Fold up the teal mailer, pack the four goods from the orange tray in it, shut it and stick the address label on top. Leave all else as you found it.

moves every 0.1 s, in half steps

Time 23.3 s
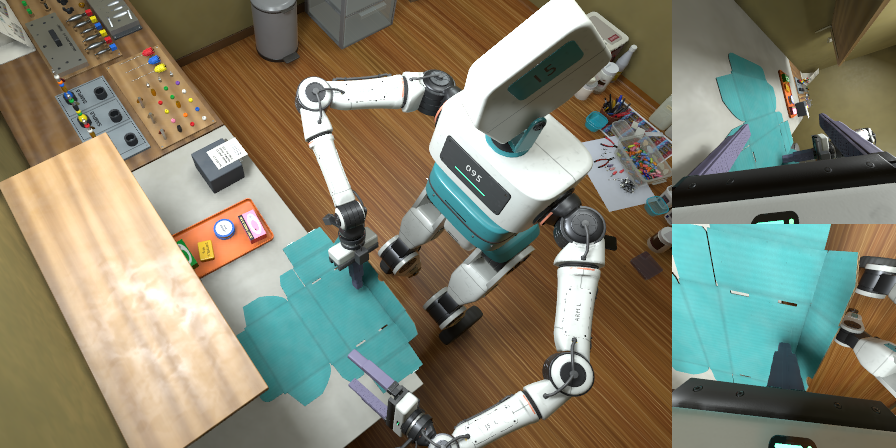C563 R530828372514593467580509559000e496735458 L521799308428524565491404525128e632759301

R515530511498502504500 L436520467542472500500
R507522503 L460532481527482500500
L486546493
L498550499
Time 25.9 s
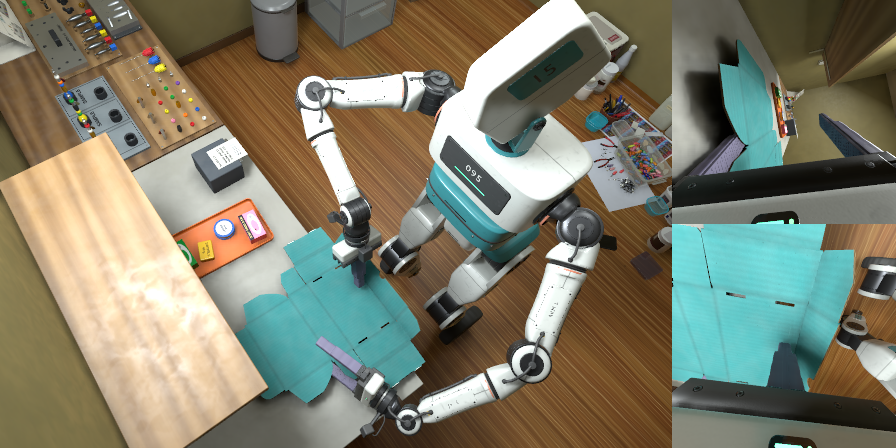C563 R530827372510593465580513558000e496735458 L504809322420506560501401510128e620775310

R467484471496500505500e503488488 L523478509492508527500
R461492466496500503500 L513488506494508517500
R459496465496502503500
R467504471496502505500 L500498500
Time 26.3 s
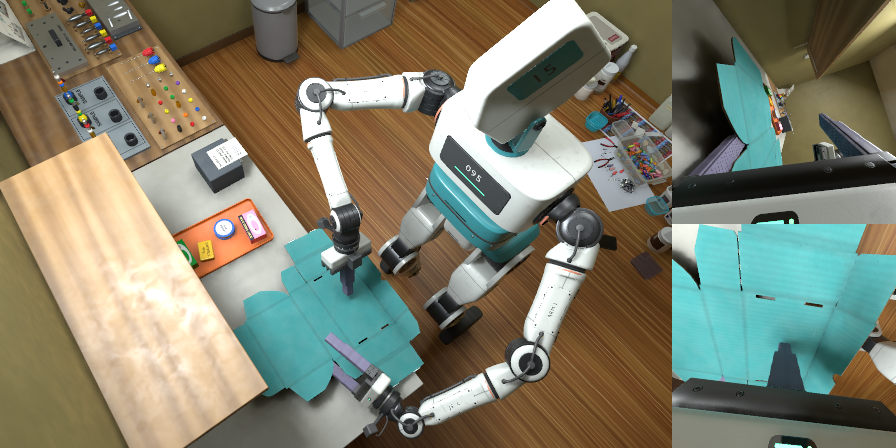C563 R522826365508592463580516557000e496734456 L506807323422499563512402513128e620777311

R479516483497500505500
R488536492497500505500
R495548497496502505500 L502500501499500502500
R500540500 L510494507495506511500
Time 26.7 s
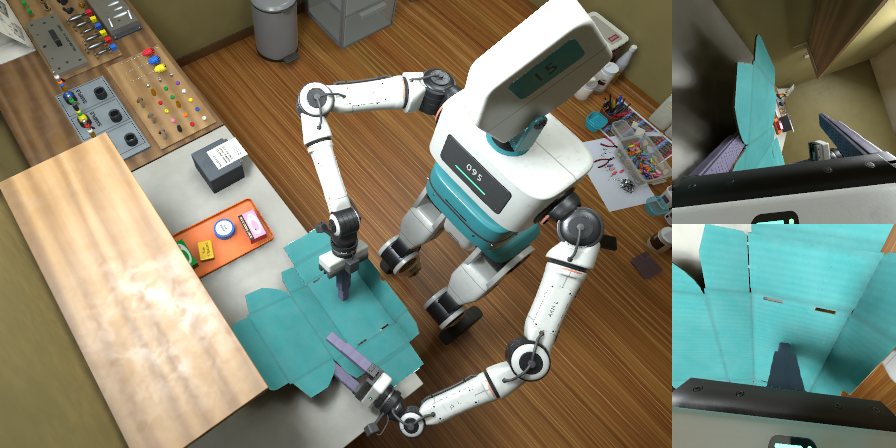C563 R520830363504591459580522556000e496736455 L507807324423499564513402515128e620777312

L516488512490514522496
L519490516483516525500
L520494518479514525485
L520502518477514525500
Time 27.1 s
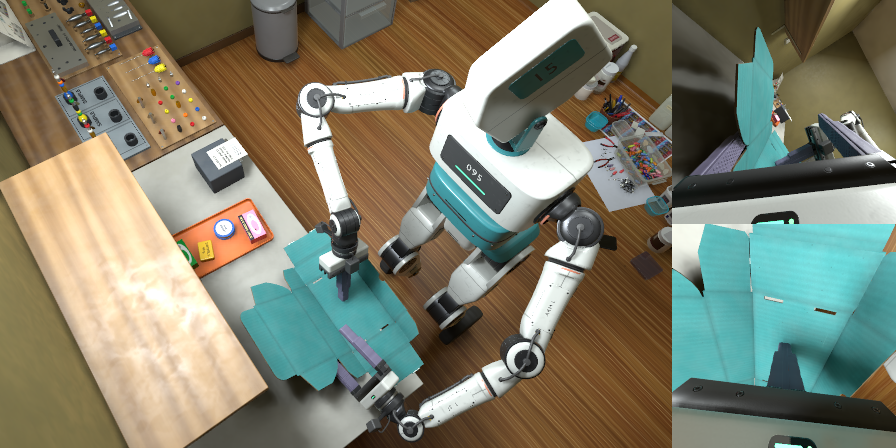C563 R520830363504591460580522556000e496737455 L511805327430495571531408524125e618778313

L518508518476512522478
L516512517476512522500
L516514517476512522488
L515518516475512519500
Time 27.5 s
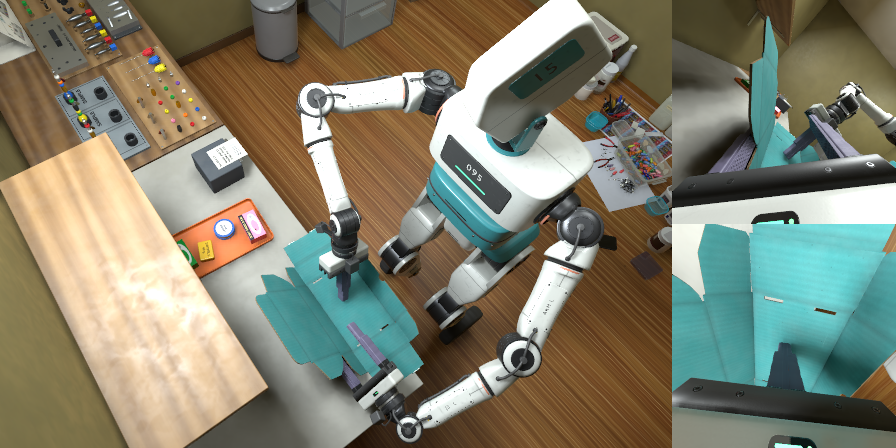C563 R520830363504591460580522556000e496737455 L516807331438498578551423539092e616778314

L515518516473512518489
L513520515473510518500
L512522512473510518488e503490493
L510522511473510516500
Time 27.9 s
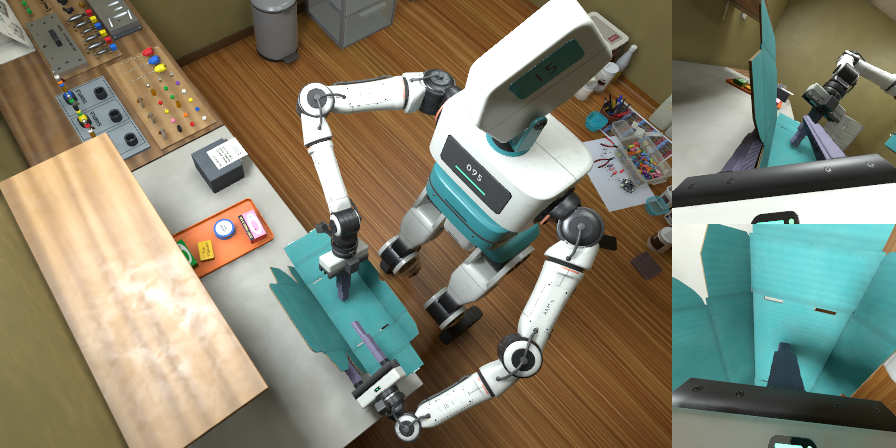C563 R520830363504591460580522556000e496737455 L518810333443506582565442549070e615776313

L508522511473508516487
L509522509471508515500
L507522508471508515487
L505524507471506515500
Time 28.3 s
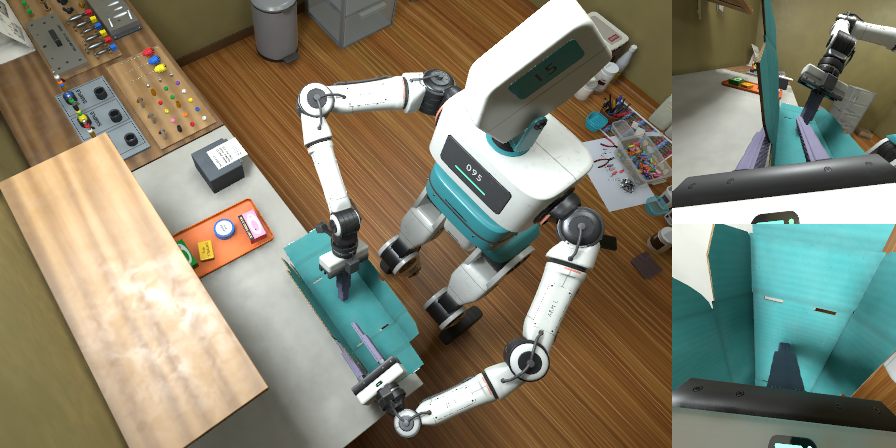C563 R520830363504591460580522556000e496737455 L520813335446517583575464556045e618774311

L504524506469504514486
L503524504469504514500
L501524503470504517486
L499524502473502520500
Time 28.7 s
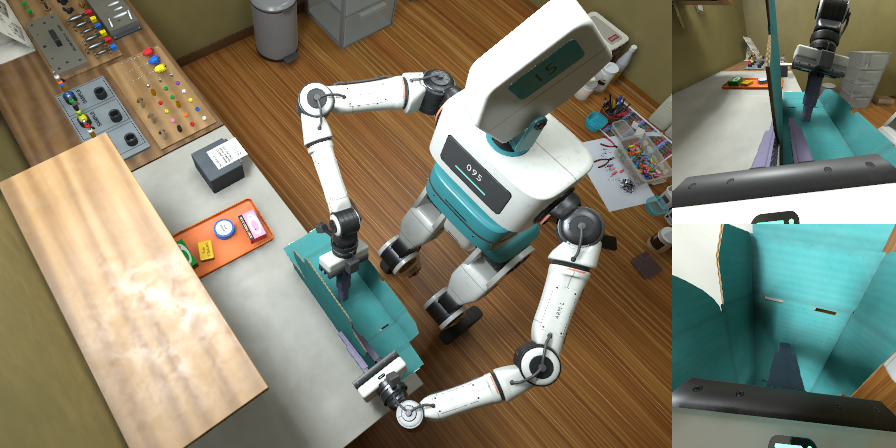C563 R520830363504591460580522556000e496737455 L520816336446528579579486560018e623772308

L500524500477500520500
L499518497488500512500
L496512494
hold
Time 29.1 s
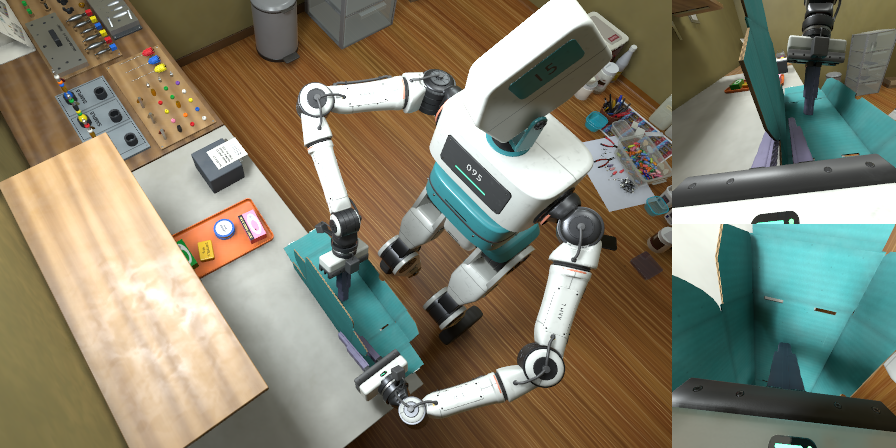C563 R520830363504591460580522556000e496737455 L520818336443531576580501560018e625773308

hold
hold
L499506497501498498482
hold
hold
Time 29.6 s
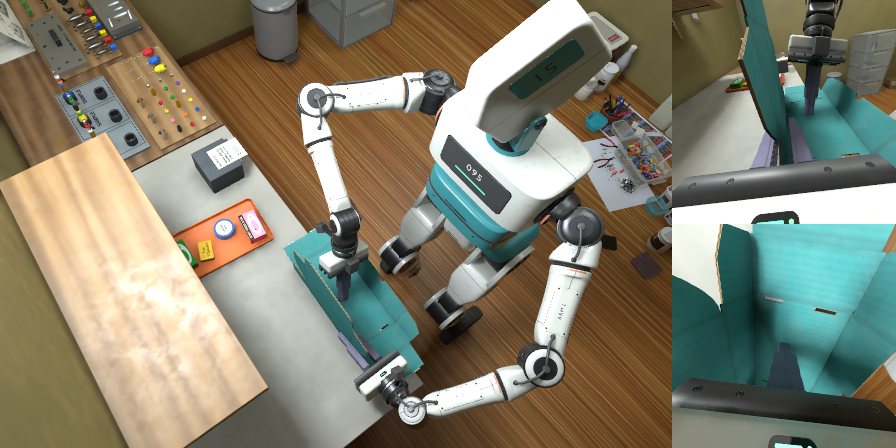C563 R520830363504591460580522556000e496737455 L520818336443531576580500560012e625773308

L498506499500500500500
hold
hold
hold
hold
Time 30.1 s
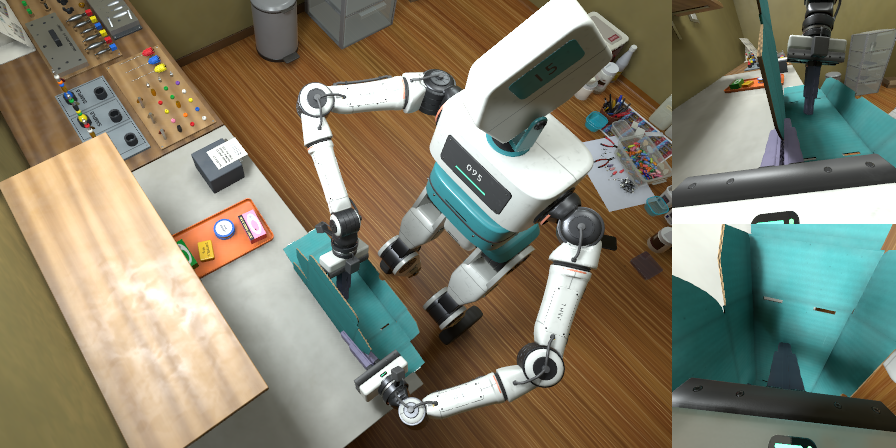C563 R520830363504591460580522556000e496737455 L520818336443531576580500560003e625773308

R498498508501500498500
R496470518497500496500e495476533
R487458527495500496500
R476464535495500497500
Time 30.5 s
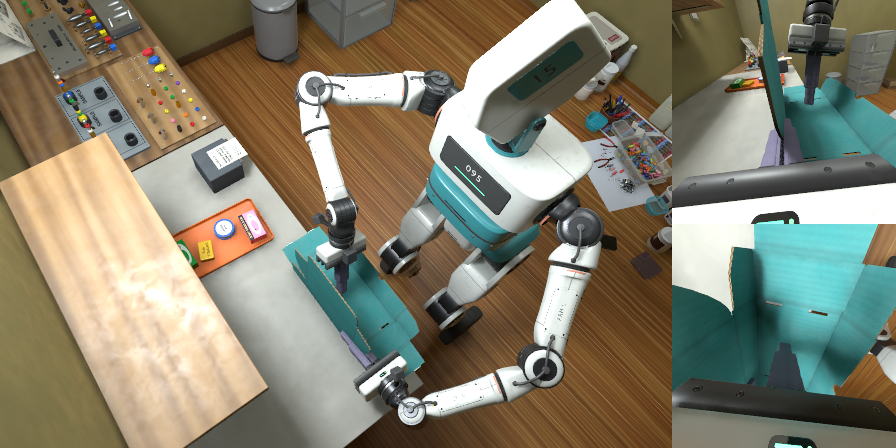C563 R518824366505591458580521556000e495733461 L519818336443531576580500560003e625773307

R461484550495500497500
R446498563495498496500 L500506500
R440506571495498496500
R439508573496500498500
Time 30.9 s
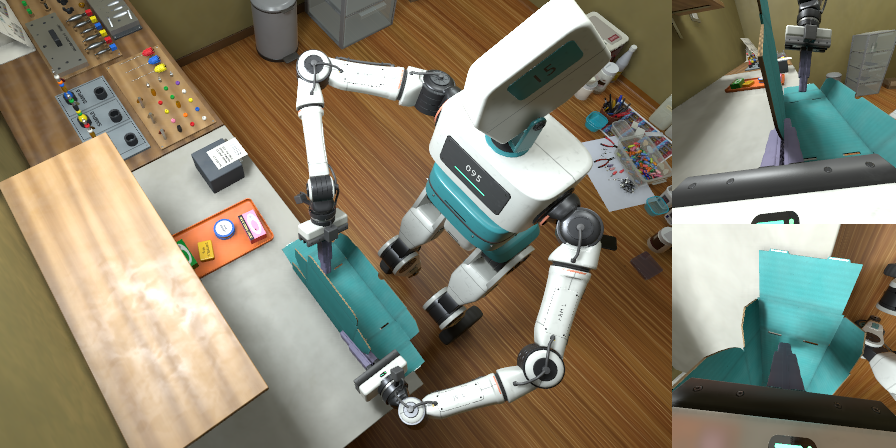C563 R507823380508589455581521555000e495735480 L519818336443531576580500560003e625773307

R438506574496500498500
R438506570496500498500e518510577
R442506557496500498500e516508554
R447506537496498498500e511508532
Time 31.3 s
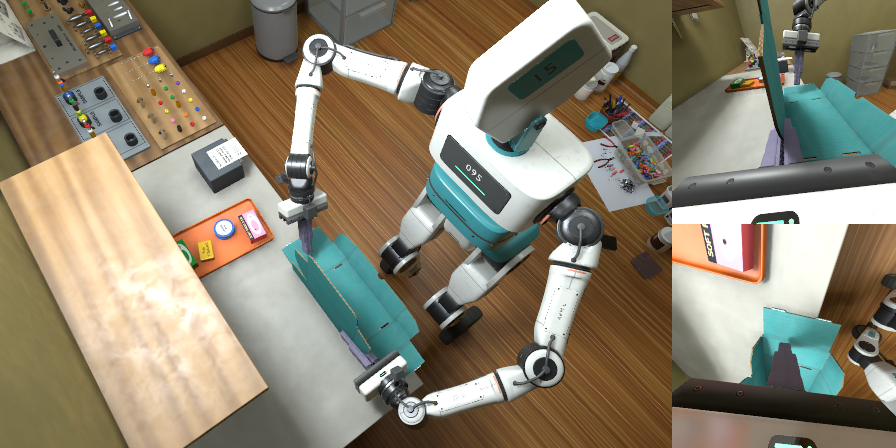C563 R493824396509587451581522555000e499737496 L519818336443531576580500560003e625773308

R448504511495498497500
R442502486495500497500
R438502464496500498500
R439502451496500498500
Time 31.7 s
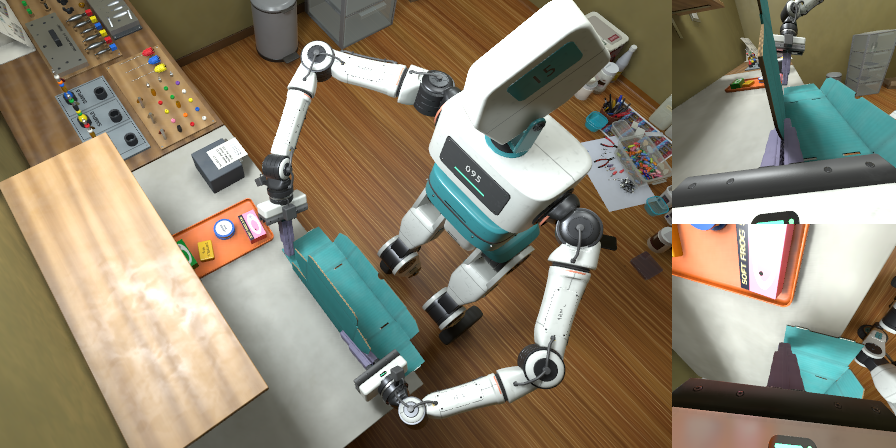C563 R481824393511585448581522554000e498740493 L519818336443531576580500560003e626774307

R456500448496500498500
R479500450496500498500
R506500450496500500500
R524502449496500500500
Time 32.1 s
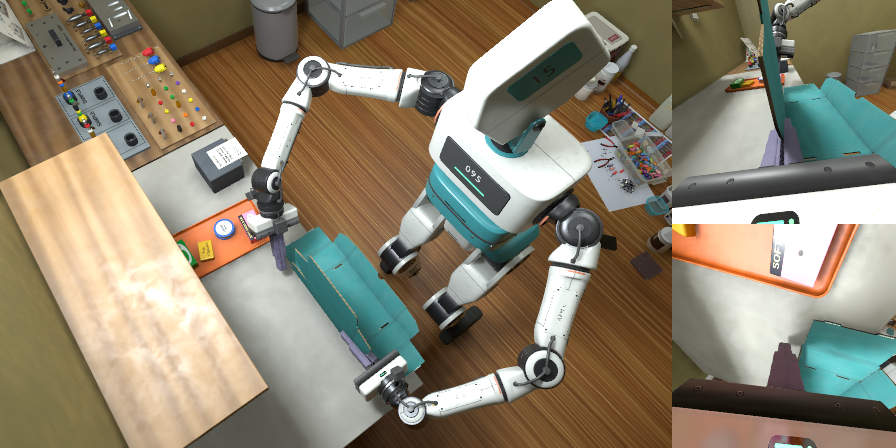C563 R476824381513583446581522554000e495743483 L519818336443531576580500560003e626774307

R521500461
R511500481498500499500
R503500493
hold
hold
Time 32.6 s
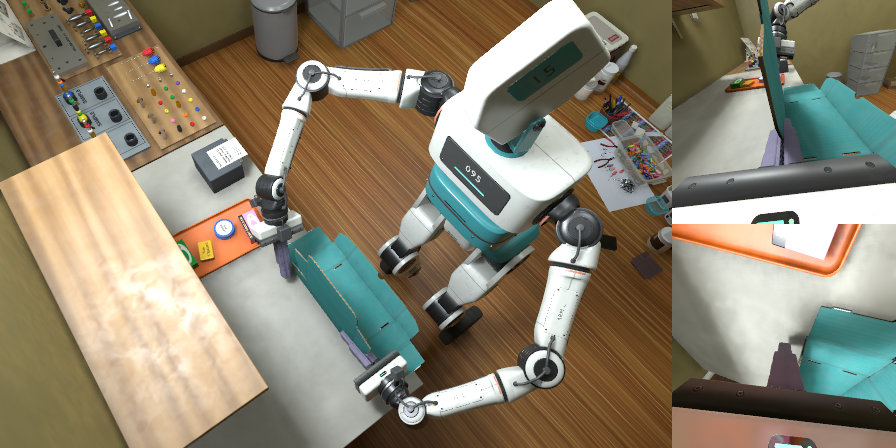C563 R480824376513582444581523554000e495743480 L519818336443531576580500560003e626774307

R500502500
hold
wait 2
R520500514e502486519
R542502529
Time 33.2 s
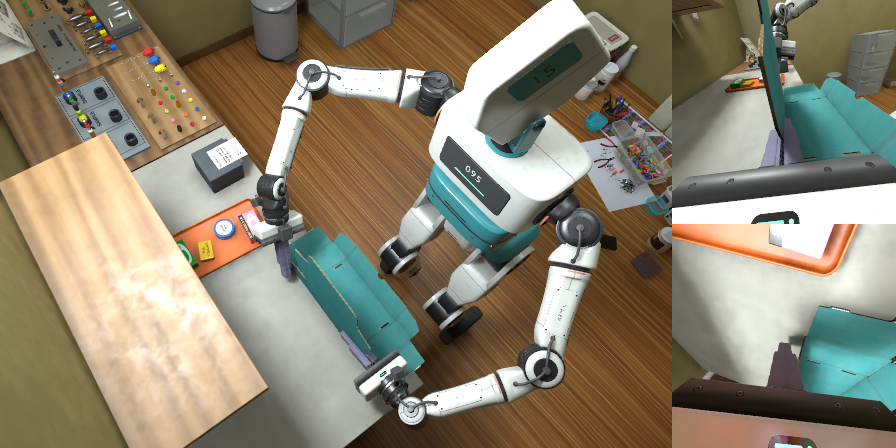C563 R480824376513582444581523554000e495742481 L519818336443531576580500560003e626773307

R551502533
R553502528
R555502515500500500500
R554502503499502502500
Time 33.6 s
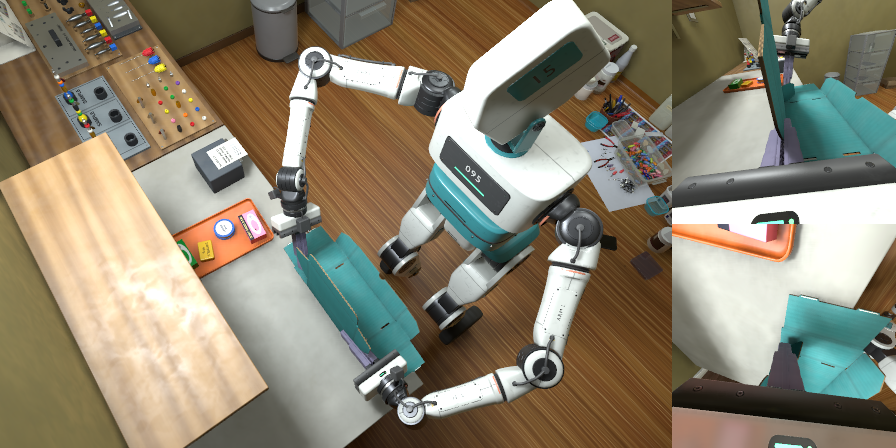C563 R493824383513582444581524553000e497740488 L520818336444531577581500559003e625773307

R539502497495504511500
R525502494491506520500
R527500486491506518500e499498502
R532498471495504511500e495520487
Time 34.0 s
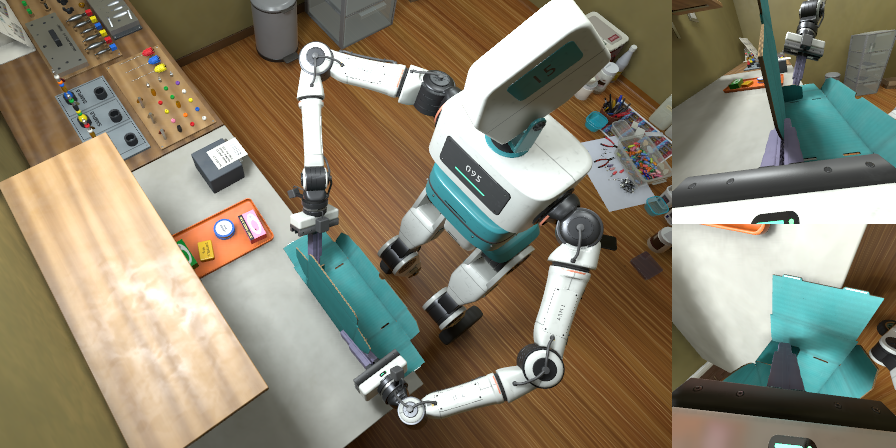C563 R499825382502580440580535549000e497737489 L520818336444531577580500559003e625773308

R529500458497502505500e492520470
R522500449e491512454 Le501500498
R510500443e492506443
R493500441498500499500e494500444
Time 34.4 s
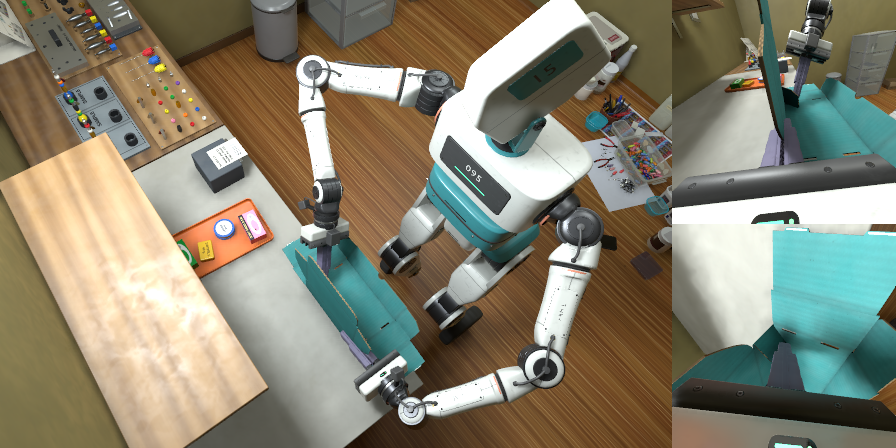C563 R505824370498579438579539547000e495740480 L520818336443531576580499560003e625773307

R488500455e496500458
R491500478e499500479
R496500494
L500506500
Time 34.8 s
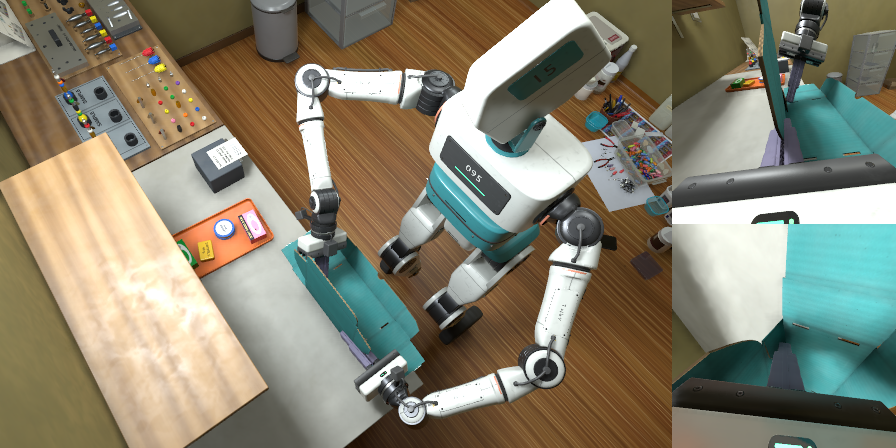C563 R504824364499578438580538547000e495740474 L519818335443531576580499561003e625773307

hold
hold
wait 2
R511500514
R537500542504500497500
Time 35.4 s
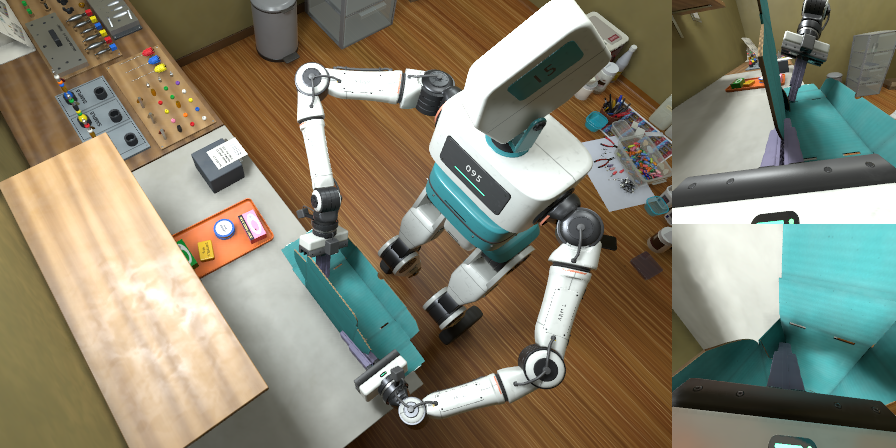C563 R506824367499579438580538547000e495740475 L519818335443531576580499561003e625773307

R550500562504498495500
R538500565504498495500
R521502550504498495500e505492540
R509502522e504490515
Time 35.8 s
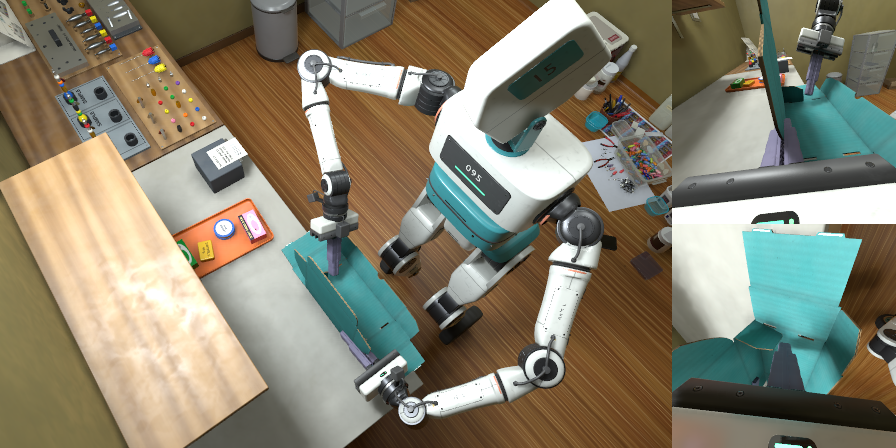C563 R513824379502580440580535549000e496740486 L519818336443531576580500560003e625773307

R505502504501500498500
hold
hold
R483500532504498497500
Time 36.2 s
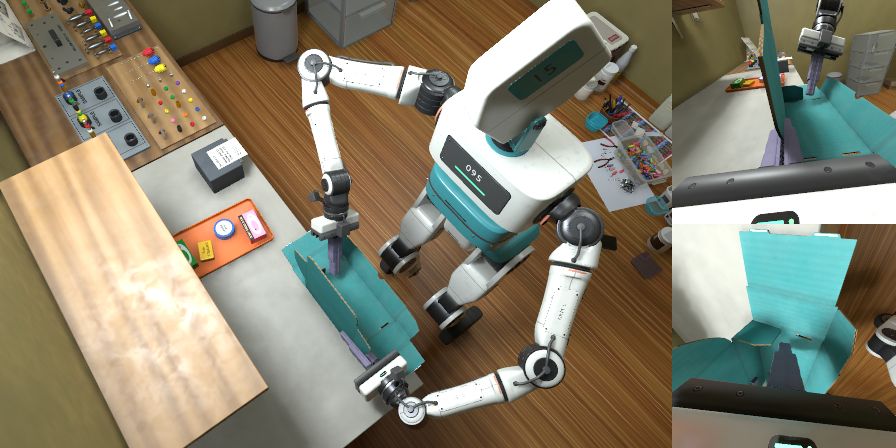C563 R513824380503581441580534549000e496740486 L519818336443531576580500560003e625773307

R465500565504498495500
R454500578503498495500
R452500577503498493500
R458500569505498494500
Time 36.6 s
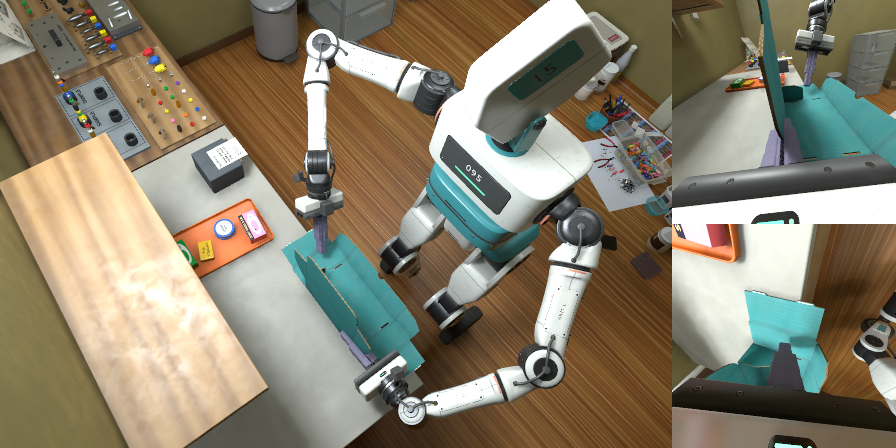C563 R503824397507582443581528551000e501738502 L519818336443531576580500560003e625773307

R475502561504498495500
R501502554506498496500
R525502550507498495500
R547500549505498494500
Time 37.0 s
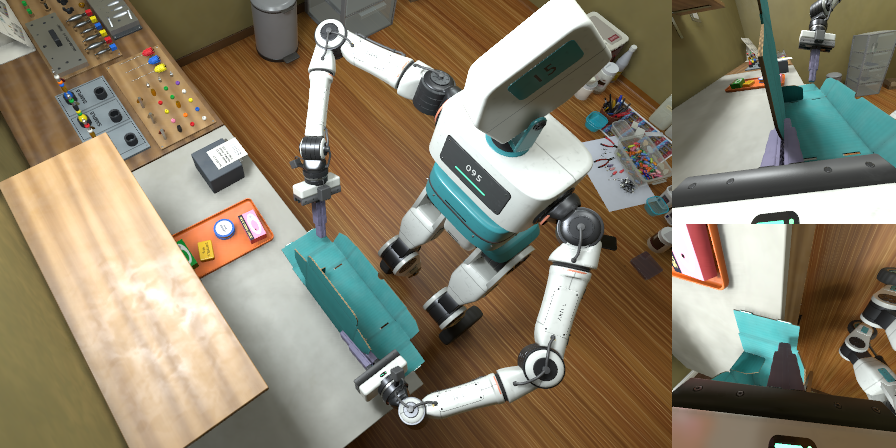C563 R505824409511584446582523553000e507739512 L519818336443531576580500560003e625773307

R563502545505498494500
R560506528504498495500
R552510503505498494500
R549518472505498494500
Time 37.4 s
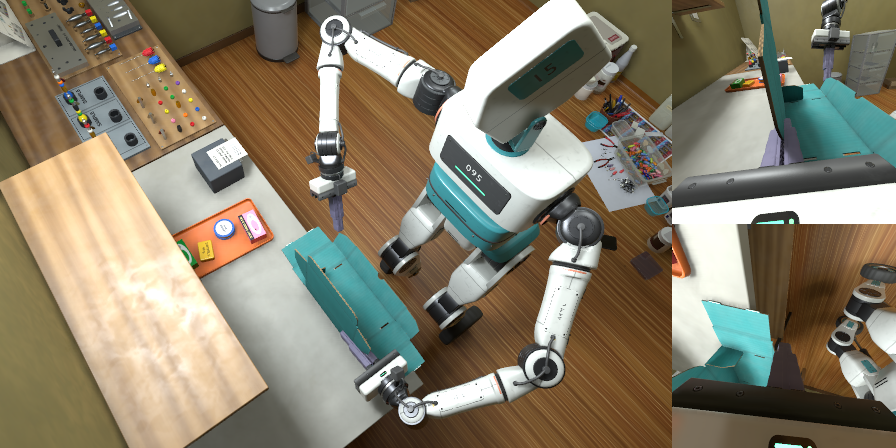C563 R518826413515585449582518555000e510740518 L519818336443531576580500560003e625773307

R543520452505496494500
R508502455
R473484467
R463474467
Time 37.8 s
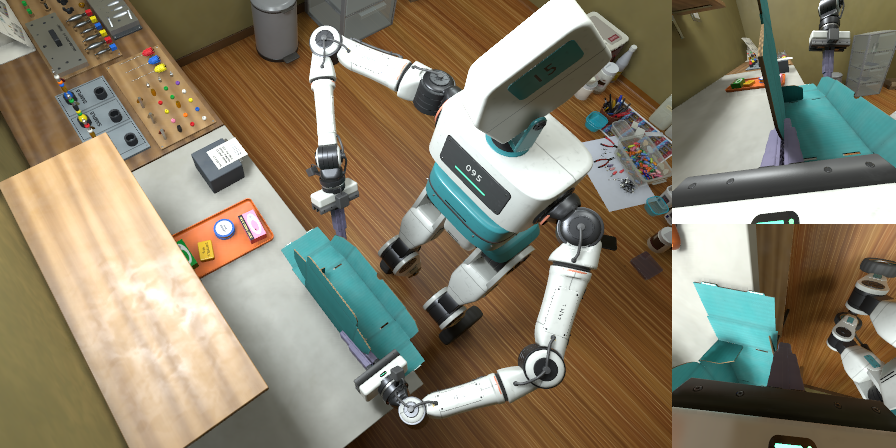C563 R518825404518586451581515556000e504739507 L519818335442531576579500561003e625773307

R468474460
R480476453
R492480447501500498500
R506484445e480488444
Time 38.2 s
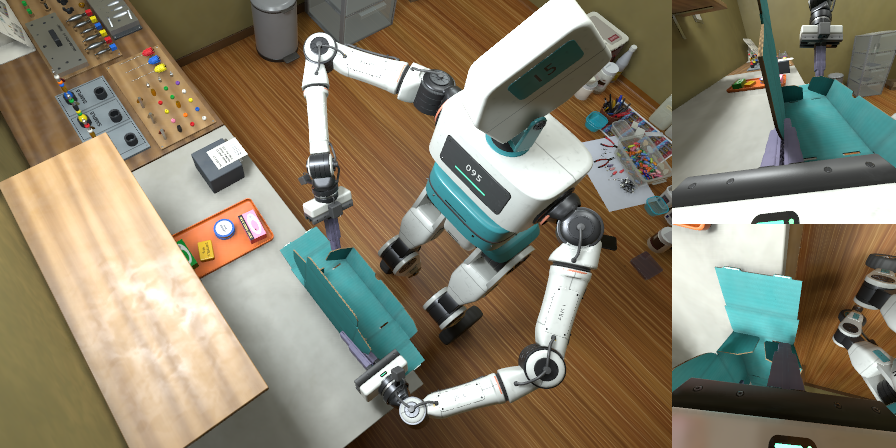C563 R514820393519586452581514557000e499737498 L519818335442530575579500561003e626773307

R518490449501500498500e483488443
R531500457e487494449
R540506463e489496457
R548514474
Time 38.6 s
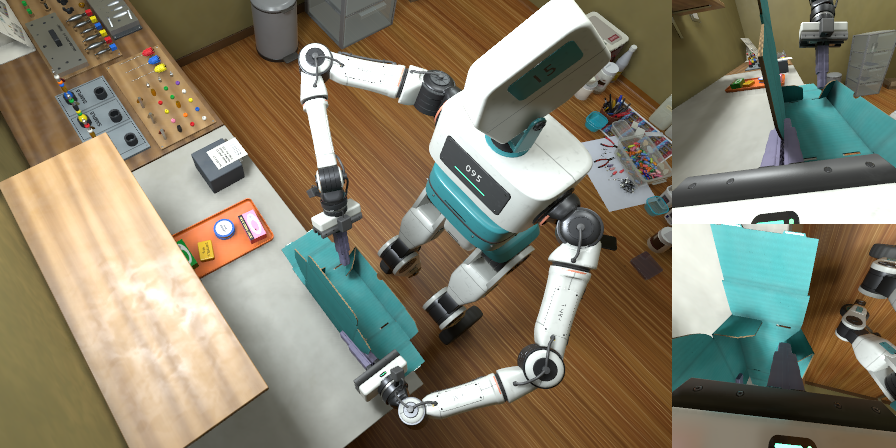C563 R522821384519586453581513557000e496735486 L519818336443531576580500560003e625773307

R549516486
R531512495
hold
hold
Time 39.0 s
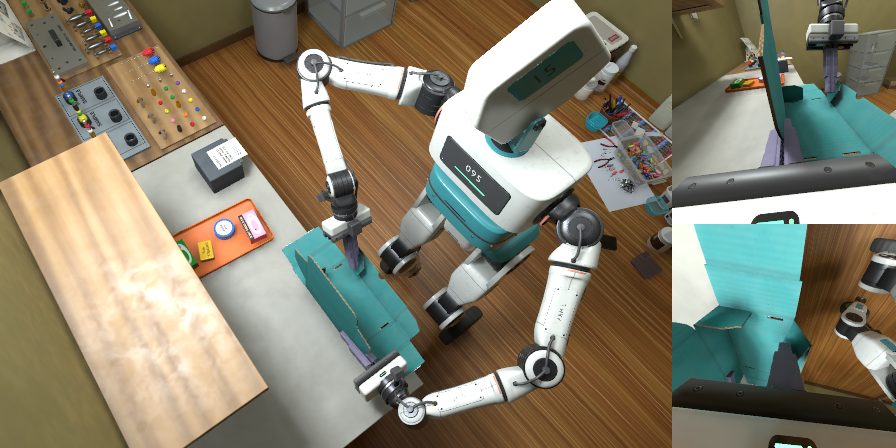C563 R527823383519586452581513557000e495736482 L519818336443531576580500560003e625773307

hold
hold
hold
R499502502
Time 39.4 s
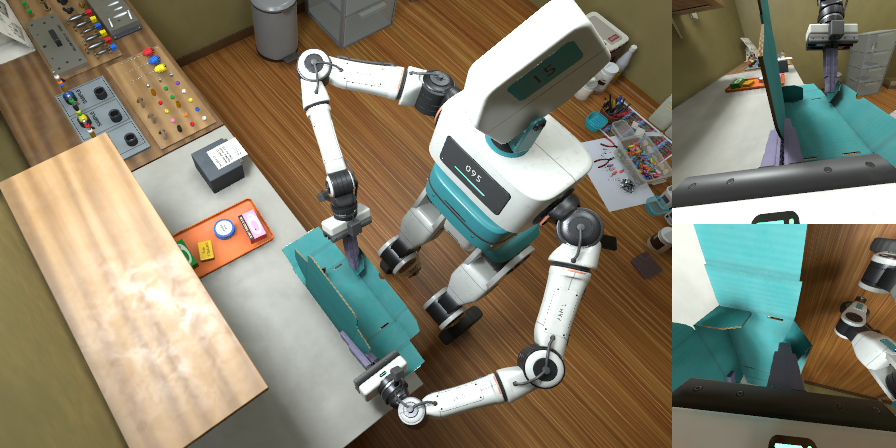C563 R527823383519586452581513557000e495736482 L519818336443531576580500560003e625773307

hold
hold
hold
R468482483
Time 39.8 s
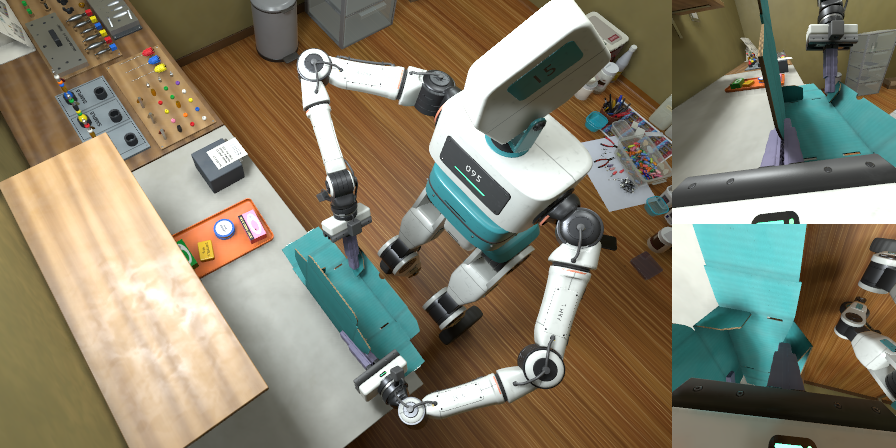C563 R527822383520586452581513557000e496736483 L519818336443531576580500560003e625773307

R439464469499500497500
R442454477500498496500
R459450498502498496500
R472448518500500496500
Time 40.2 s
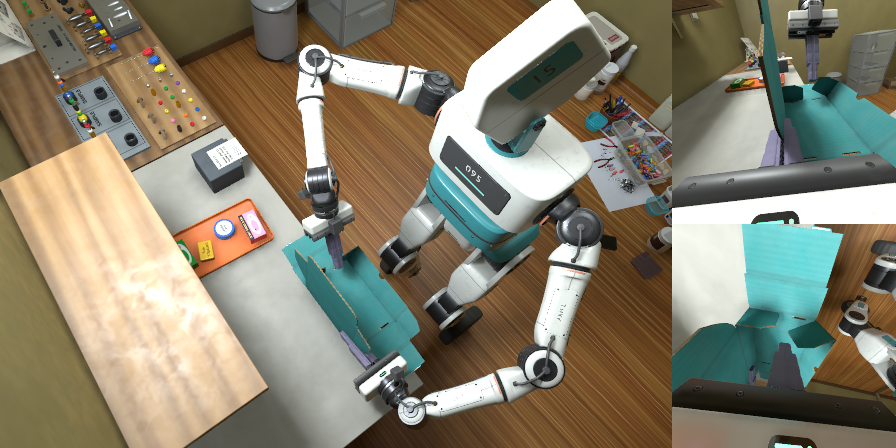C563 R515812380522585453581511557000e496734483 L519818336443531576580500560003e625773307

R480450533499500497540
R484468552501498498540
R485486568502498496540e520500569
R485500583500500496540e529508583
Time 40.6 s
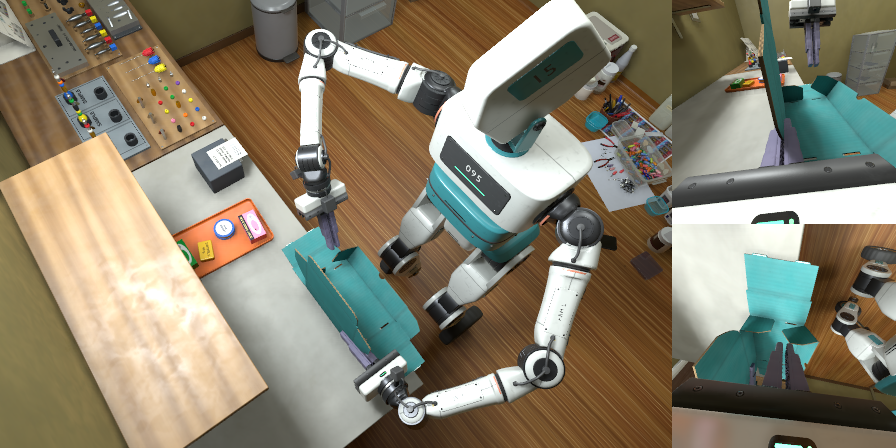C563 R511806393525585453581509558017e499733496 L519818336443531576580500560003e625773307

R484508594500500496540e538516591
R484512599500498496540e545522588
R484514599502498496534e549520579
R485516592502498496500
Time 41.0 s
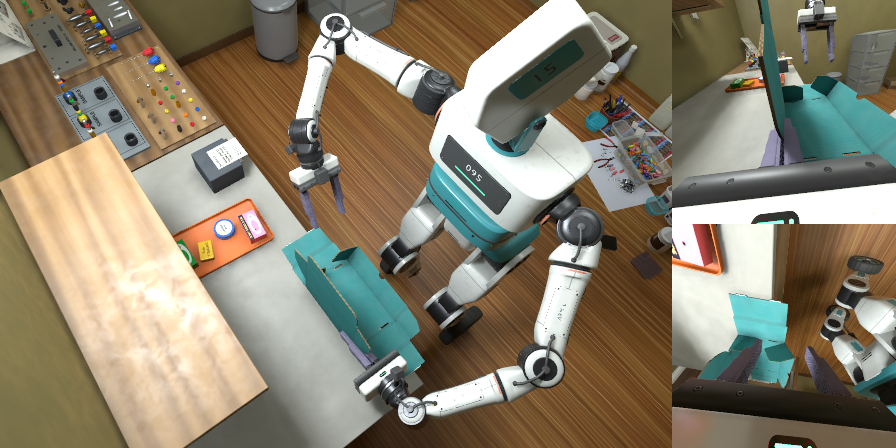C563 R508808415527584453581507558080e509737516 L519818336443531576580500560003e625772307

R485518583502498496500
R486530562503498495500
R490544540
R494570522502500496500
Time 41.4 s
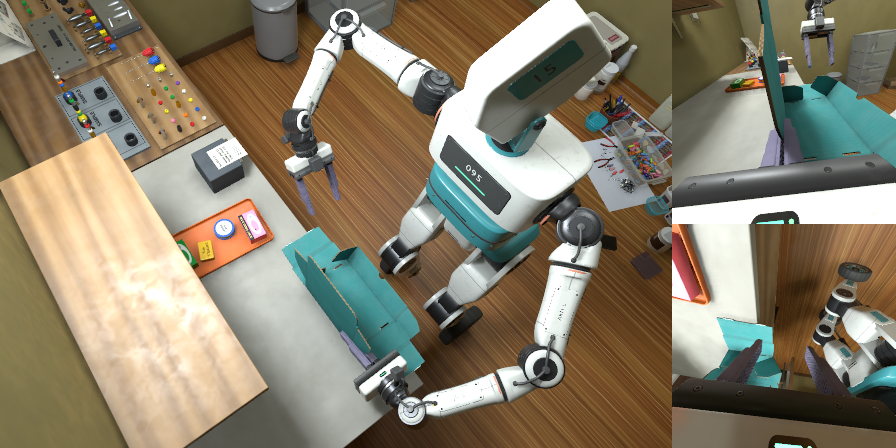C563 R505816427530583453581504559080e516740524 L519818336443531576580500560003e625773307

R495590511502500496500
R496594503502498496500
R501586498
R510566485501500498500e473508467
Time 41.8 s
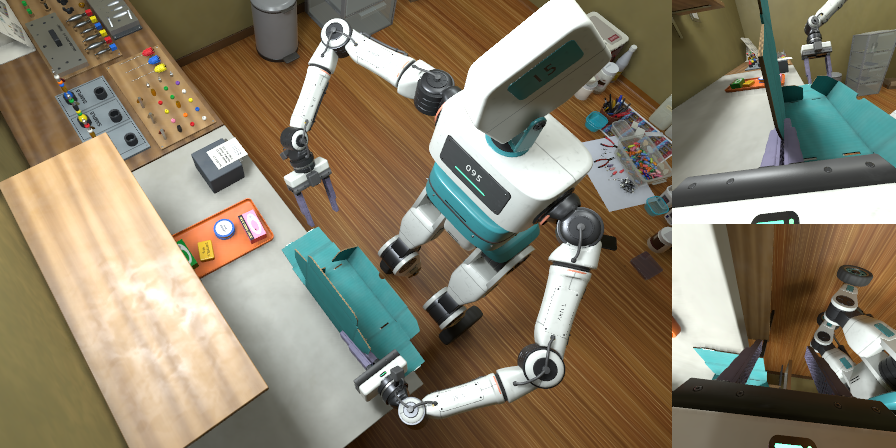C563 R505834428533582454580501560080e511743519 L519818336443531576580500560003e625773307

R518546476e473506463
R512524479501500498500
R507510490
R502504496
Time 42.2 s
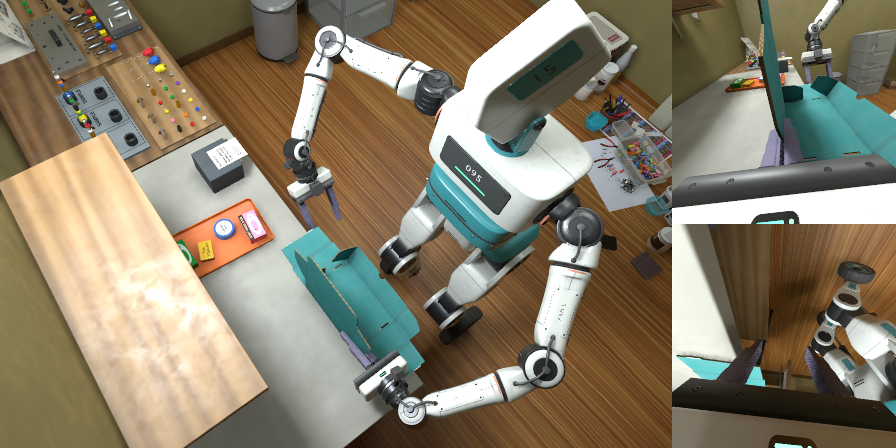C563 R508841424535582454580500560080e507744513 L519818336443531576580500560003e625773307

hold
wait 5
R501500498
hold
hold
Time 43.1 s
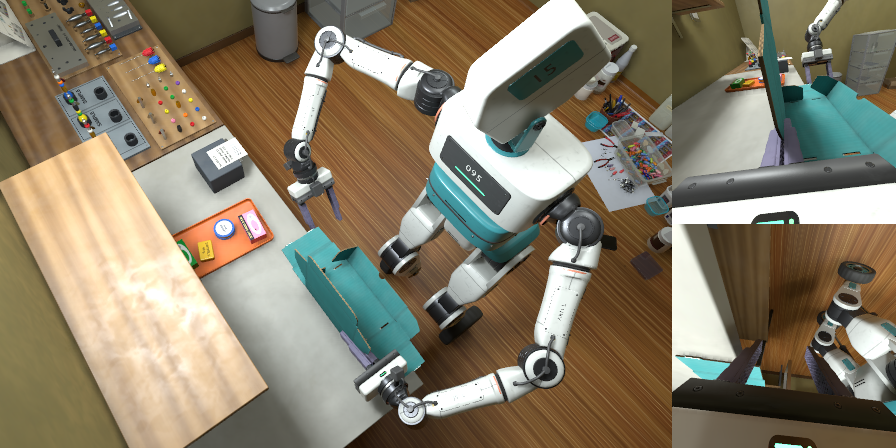C563 R508841424534582454580500560080e507744513 L519818336443531576580500560003e625773307

hold
R502474496
R502446492
R503436488499504502500
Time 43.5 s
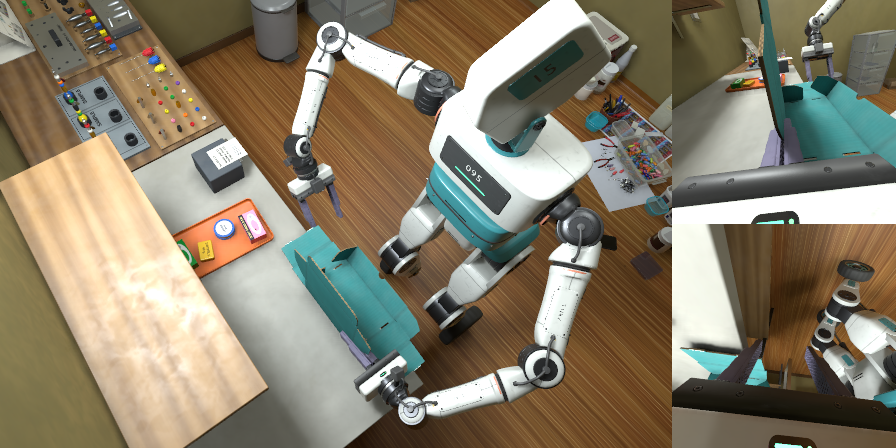C563 R508833423534582454580500560080e509743515 L519818335442531576580500561003e625773307

R507438481498510504500
R509440471500518509500
R510444465504522515500
R512450461509524518500
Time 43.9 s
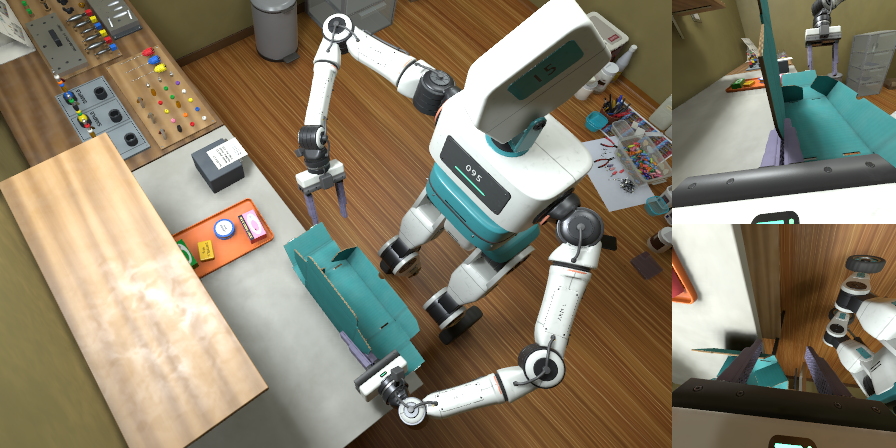C563 R511820417519586452588507548080e512740519 L519818335442531576580500561003e625773307

R514460460513524519500
R515472463513522524500
R516482466513520524505e461472437
R516494470513520524500
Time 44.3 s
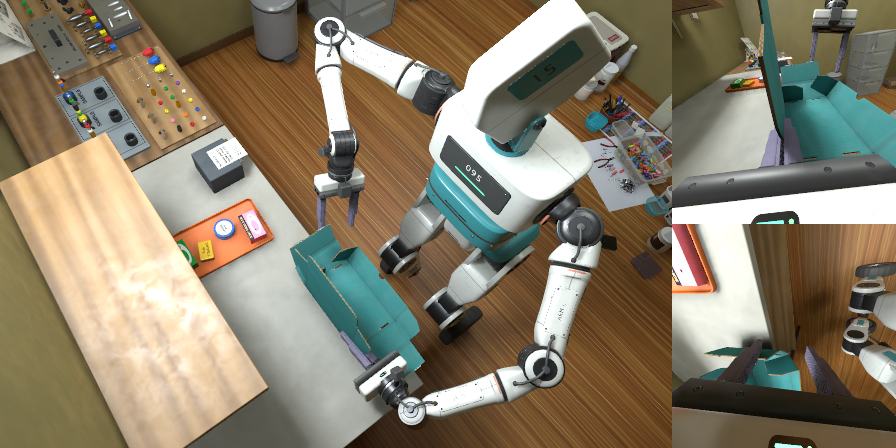C563 R514815409496592460592519534081e505735510 L519818335443531576580500560003e625773307

R516504476513522524507
R517506477511522523500
R517506477512520526500
R517506475515518525500
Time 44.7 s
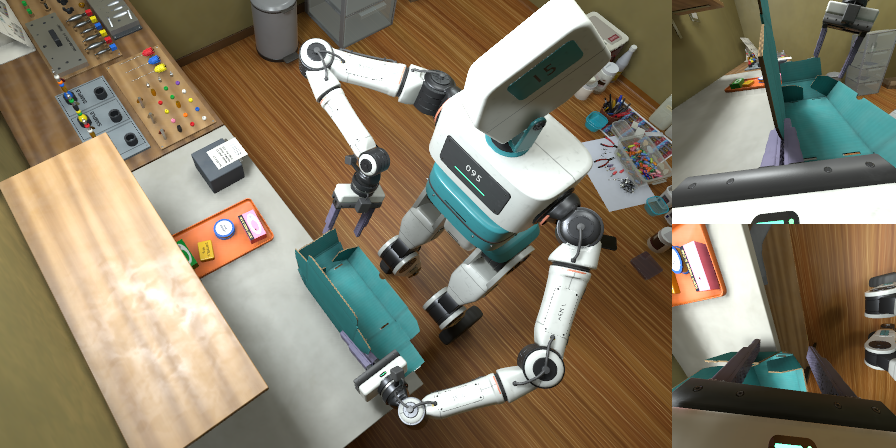C563 R518816404472592472591535522087e496732486 L519818335443531576580500560003e625773307

R519504469516516523500
R524504465520510523500
R523502462524502520496e522488351
R507498466517500510500
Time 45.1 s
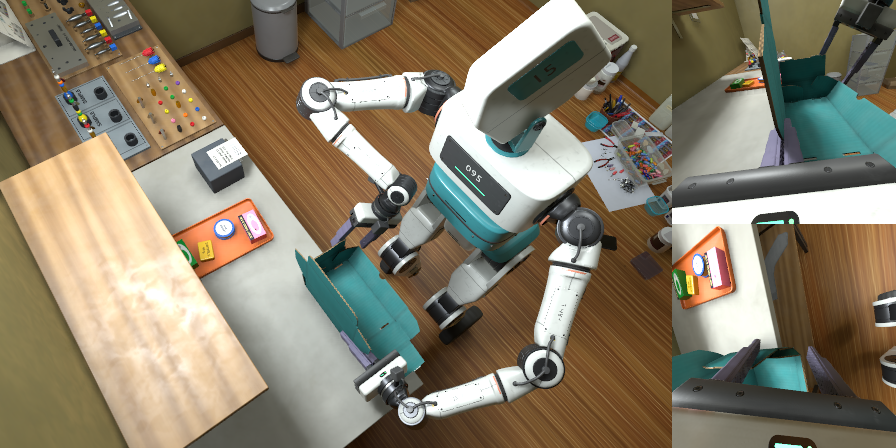C563 R522816396456589487586546523087e497730452 L519818335443531576580500560003e625773307

R487496472506500501493
R479498474502498496500
R477498474500498496500
R478498472500500496500
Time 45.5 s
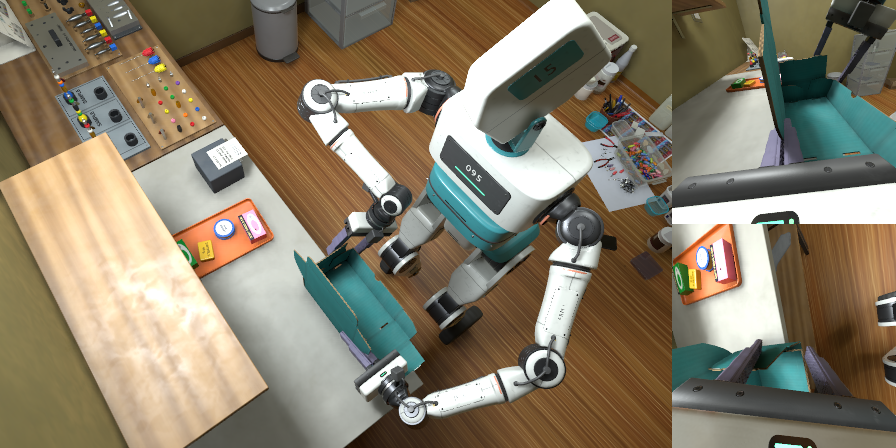C563 R519816392458590489587544524080e498729450 L519818335442531576579500561003e626773307

R481498471
R499500469
R519500465
R528500460498498499500
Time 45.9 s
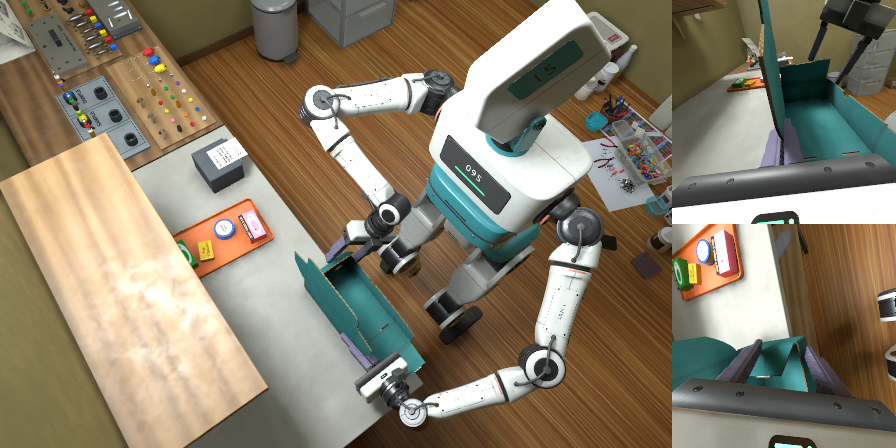C563 R518815385458590491587543523080e499730446 L520818334442531576580500561003e626773307

R530500457497496496500
R529504458500496491500
R524510467503498484500
R518512471505500476500
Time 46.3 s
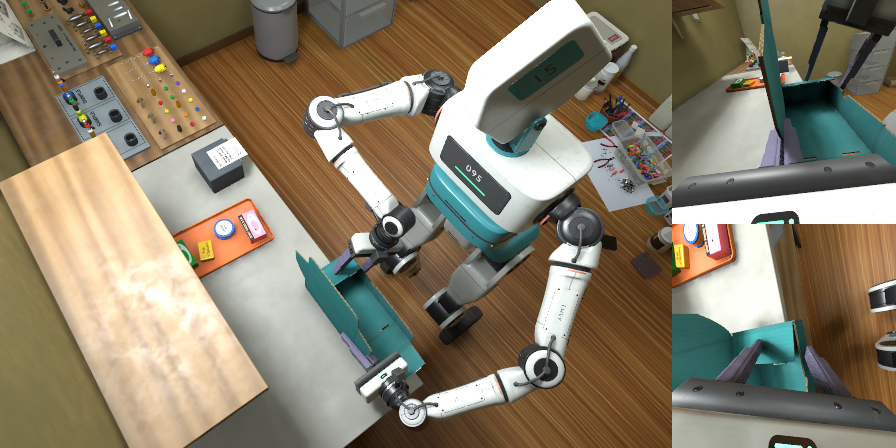C563 R523816378464593492590537524080e502731439 L520818335443531576580500560003e625772307

R514514476506500469500
R509516482505498467500
R504518491505498467500
R499522497505500471500
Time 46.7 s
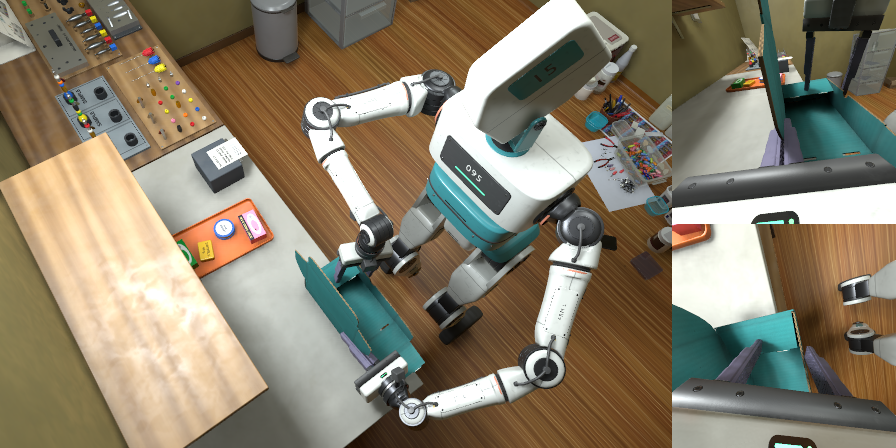C563 R525818375487599497596514526080e500736442 L520818335442531576580500560003e625773307

R494526504505500476500
R489532513503500484500
R484536519502500492500
R488528516
